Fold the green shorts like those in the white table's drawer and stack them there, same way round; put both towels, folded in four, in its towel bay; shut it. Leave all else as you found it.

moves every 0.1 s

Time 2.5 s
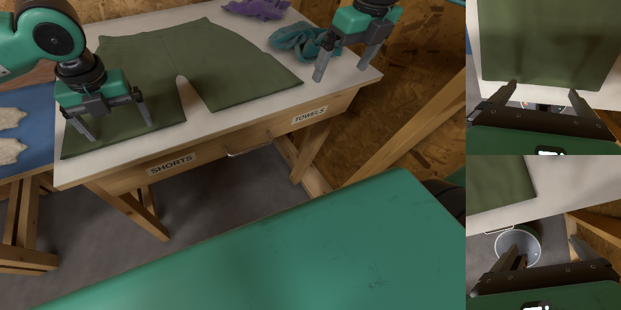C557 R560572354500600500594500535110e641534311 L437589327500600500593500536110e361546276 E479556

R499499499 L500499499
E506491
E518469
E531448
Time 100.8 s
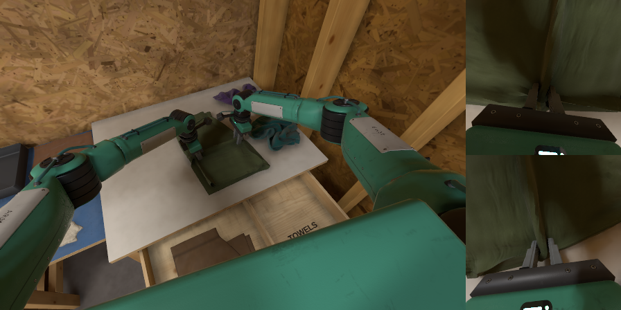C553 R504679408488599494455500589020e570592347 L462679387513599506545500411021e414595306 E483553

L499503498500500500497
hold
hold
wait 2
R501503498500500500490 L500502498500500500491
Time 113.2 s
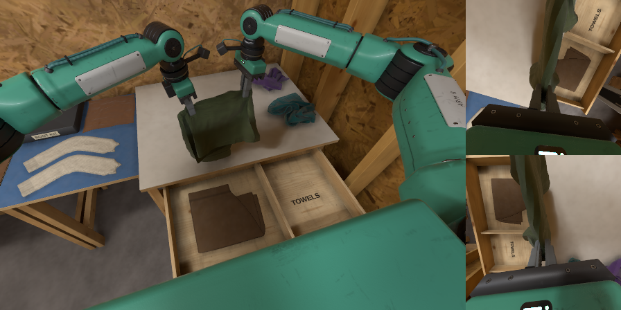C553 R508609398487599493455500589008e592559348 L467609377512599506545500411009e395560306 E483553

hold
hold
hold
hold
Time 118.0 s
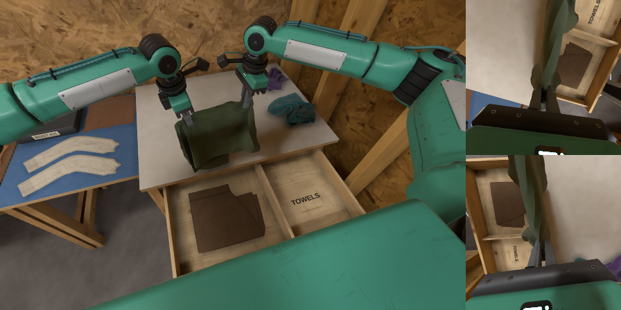C553 R509610385485599502460492591008e601561345 L466611367510599512540507409009e388561302 E483553

R500500479503502501500 L498500483503502501500
R500500479503502501500 L498500482503502501500
R499500479502502501500e506499497 L498500482503502501500
R500501480502502501500e507498496 L498501483503503501500e493498496
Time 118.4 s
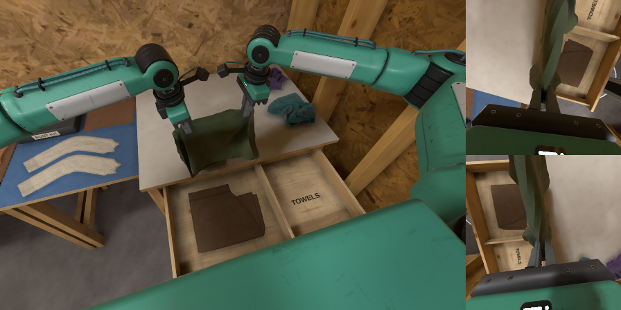C553 R509611377483598506463488592008e605561342 L466611360509598516537512408009e383561300 E483553

R500500480503503501500 L498500484503503501500
R500501479503503501500 L499500483502502501500
R500501479503502501500 L498501483502502502500
R500500480503502501500 L498501483503502502500
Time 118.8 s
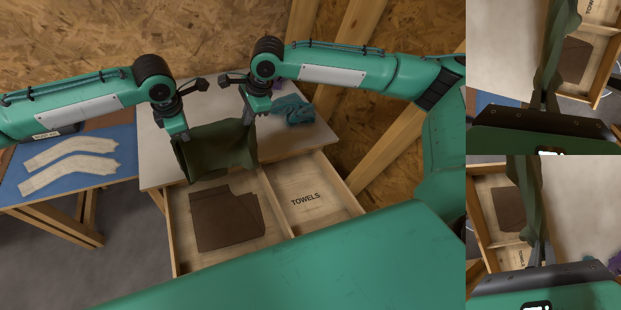C553 R509612368482598511467483593008e609561340 L465612353508598520533516407009e380560297 E483553

R499500480503502501500 L498500483503502501500
R500501480503502501500 L498500483503503501500
R500502481503502501500 L498502484503502501500
R500509487503501501500 L499509490503501501500
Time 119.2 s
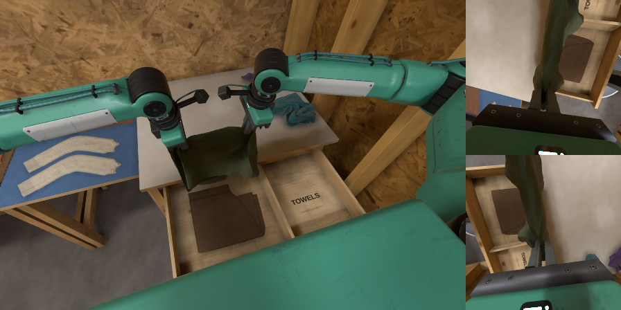C553 R509614361481597516471478593008e612562339 L465614347507597524530521407009e377561295 E483553

R500516495504500501500 L500516496504501501500
R500520499504500502500 L500520499505500501500
R500520499504500502500 L499520499505500501500
R500519498505500501500 L499519498504500501500
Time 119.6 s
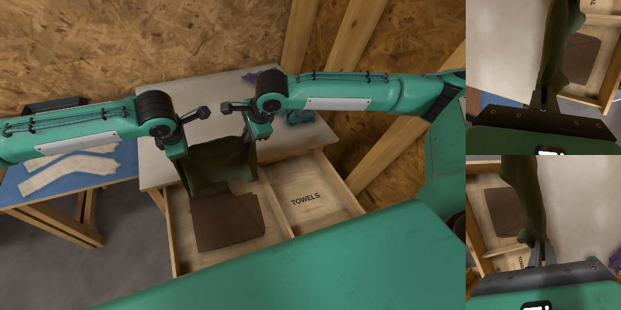C553 R509623360479595522471472592008e613567337 L465623346505595530528528408009e376566294 E483553

R500519498505500501500e500507499 L500519498504500502500e502508500
R499519499505500501500 L500520498505500502500e501508500
R500520499504500501500 L500519499505500501500
R499519501504500501500 L499518501504500501500
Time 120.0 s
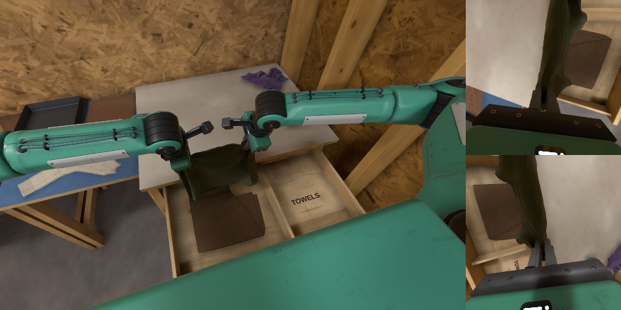C553 R509632360477593528472466590008e614570336 L465632347503593536528534410009e377570294 E483553

R498517503504500502500 L498518503504500501500
R498517503504500502500 L498517504504500501500
R498517504504500501500 L498517503504500501500
R498517504504500501500 L498517504504500501500
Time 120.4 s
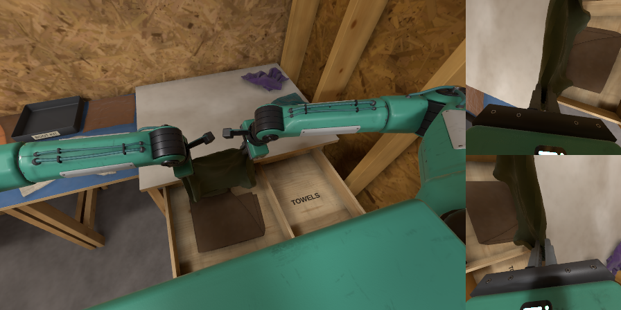C553 R508640363475591533473460588008e614575335 L464640349502591542527540412009e377575293 E483553

R498516503504500501500 L497516504504499501500
R499509501 L498510501
hold
R500498499
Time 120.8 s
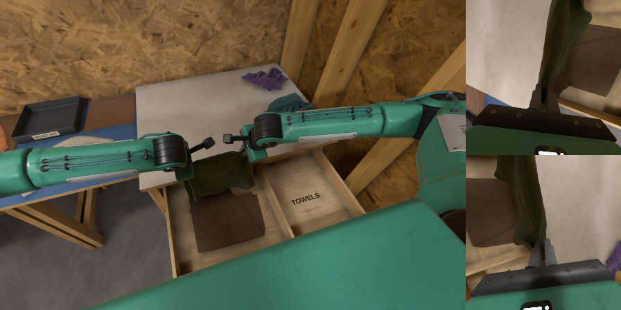C553 R508644364474590536473458587008e613578335 L464644350501590544527542414009e378578293 E483553

hold
hold
hold
L500499499
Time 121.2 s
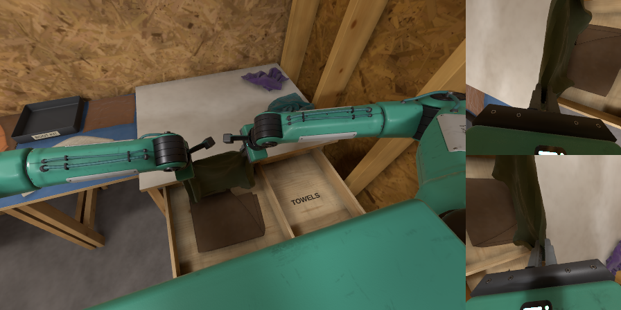C553 R508644364474590536473458587008e613578335 L464644350501590544527542414009e378578293 E483553

hold
hold
hold
hold
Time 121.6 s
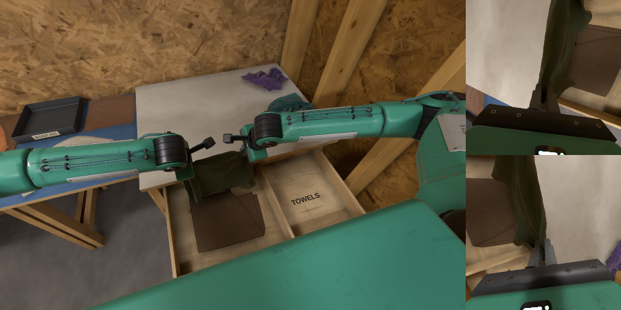C553 R508644364474590536473458587008e613578335 L464644350501590544527542414009e378578293 E483553

hold
hold
hold
hold
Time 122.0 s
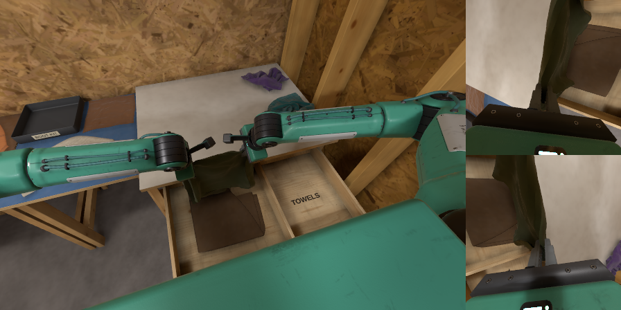C553 R508644364474590536473458587008e613578335 L464644350501590544527542414009e378578293 E483553

hold
hold
hold
hold
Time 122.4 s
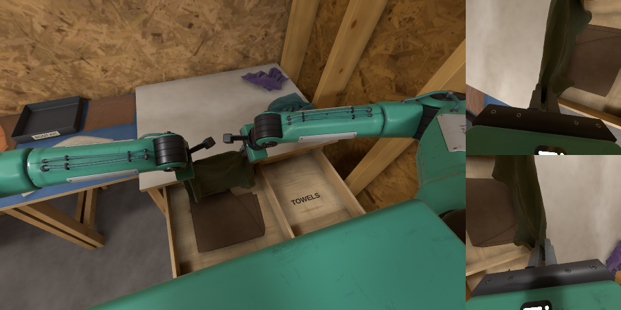C553 R508644364474590536473458587008e613578335 L464644350501590544527542414009e378578293 E483553

hold
R498500504501500500500 L498500504501500500500
R496501510502500500500 L496501510502500501500
R495502512503500501500 L495501512503500501500
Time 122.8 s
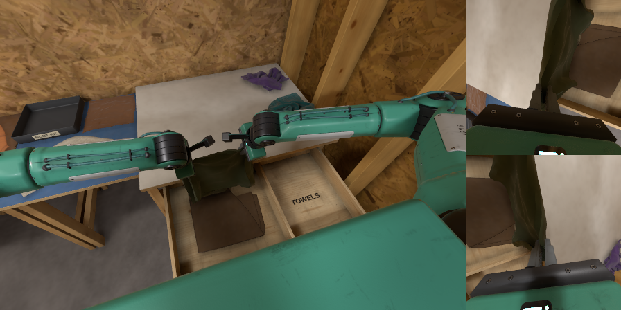C553 R507645367474589537473456586008e612578336 L463645353500589545527544414009e378578293 E483553

R496503511503500501500 L496502511
R498505505 L497506506502500501500
R500508500502500500500 L499509500e501503500
R500510497 L500510497502500500500e502504500
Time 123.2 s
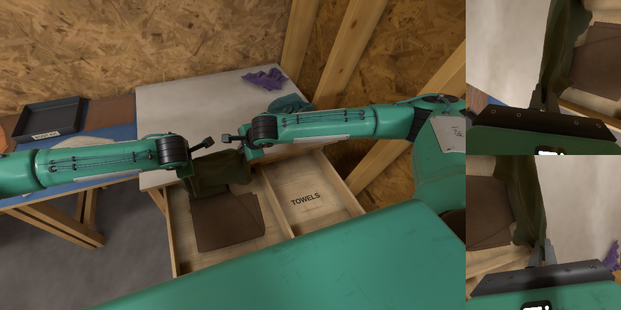C553 R506648369474588540473454585008e611580335 L462648355499588548527546415009e379580293 E483553

R500510496501500501500 L500509496
R501509494 L501509494
R502509492 L502509492
R502509490 L503509490
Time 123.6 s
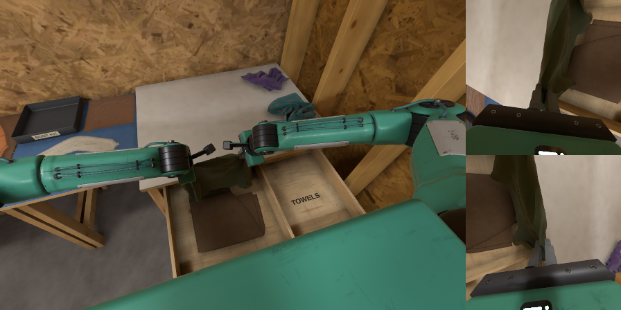C553 R507653367473588540474453584008e612583334 L463653353500588548527547416009e380582293 E483553

R503508490e500502499 L502508490
R503508490 L502508490
R502508490 L502509490
R502510492 L501510492
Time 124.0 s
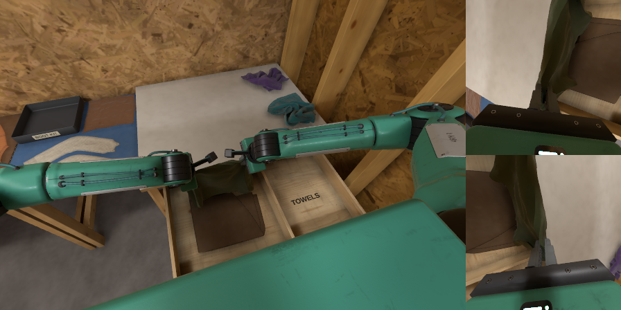C553 R508658363473587540474453584008e613584333 L464658349500588548526547416009e380586292 E483553

R501512494 L501511494
R501513495 L501512495
R501512494 L501513494
R501512494 L501512494
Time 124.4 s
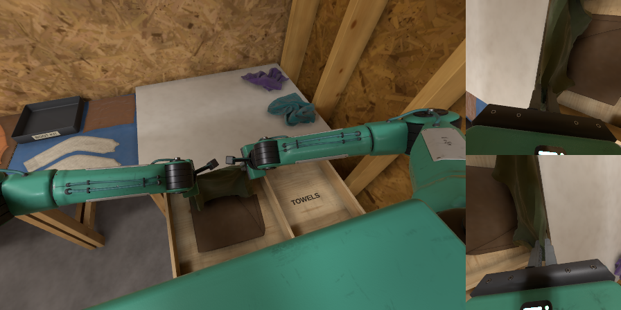C553 R509664361473587540474453584008e612587332 L465664348500588548526547416009e381589291 E483553

R501512494 L501512494
R501512494 L501513494
R501511495 L501511495
R501506497 L500506496
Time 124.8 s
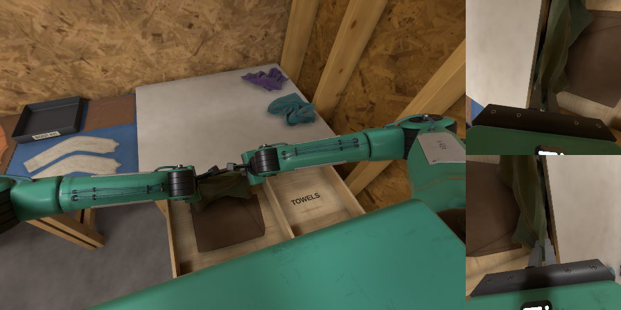C553 R509669360473588540474453584008e612590331 L465669346499588548526547416009e382593290 E483553

R500501498
hold
hold
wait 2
L500499500
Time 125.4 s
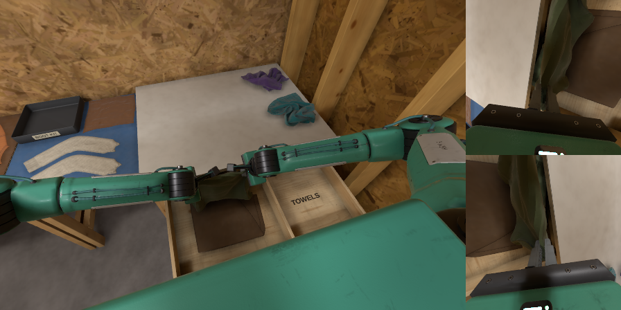C553 R509669359473588540474453584008e612591331 L465669346500588548526547416009e382594290 E483553

L500500500
hold
hold
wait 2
R500503498 L500503497e502500501
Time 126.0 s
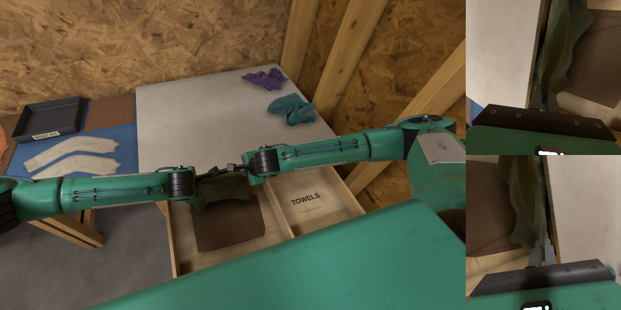C553 R509669359473588540474453584008e612591331 L465670346500588548526547416009e382594290 E483553

R500508496 L501508496e503503501
R501511495 L501511496e503506499
R501510494 L501510494e502507498
R503506489 L502506488e501505498
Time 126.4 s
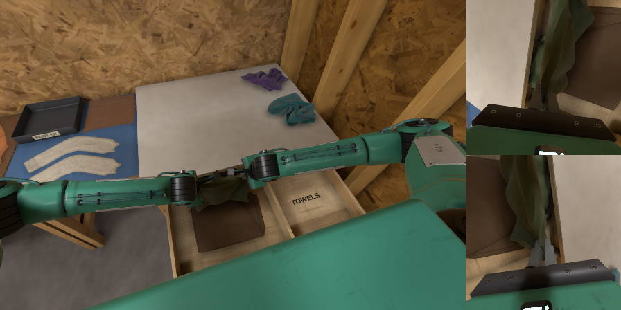C553 R510674358473588540474453584008e612593330 L466674344500588548526547416009e383596289 E483553

R505503482 L504504482
R506502478 L506503479
R506503478 L506502478
R506503479e504502496 L505502479
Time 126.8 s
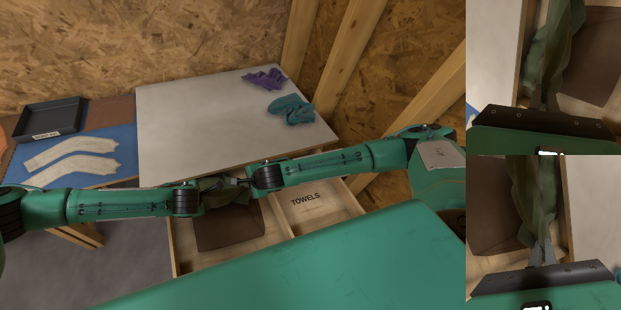C553 R512676350473587540474453584008e615595327 L468676336500587548526547416009e383599288 E483553

R506503479 L506504479
R506506479499500499500 L506507478499500500500
R506510478498500499500 L506509478498500499500
R506511478498500499500 L506510478497500499500
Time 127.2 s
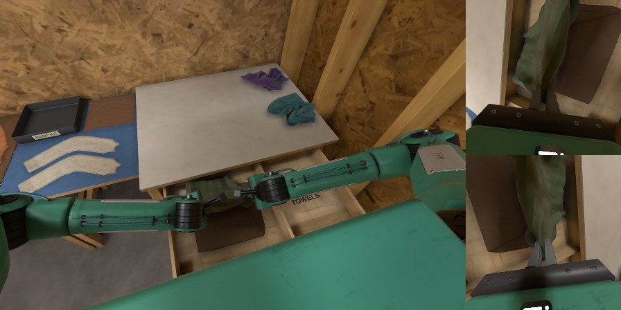C553 R515679341474588539474455585008e616597325 L471679327500588547527545415009e384603286 E483553

R506511477497500499500 L506511478497500499500e504508497
R506510477497500499500 L506511477497500499500e504508497
R506510478497500499500 L506511478497500499500e503509495
R505512482496500499500 L505512482496500499500e503508496
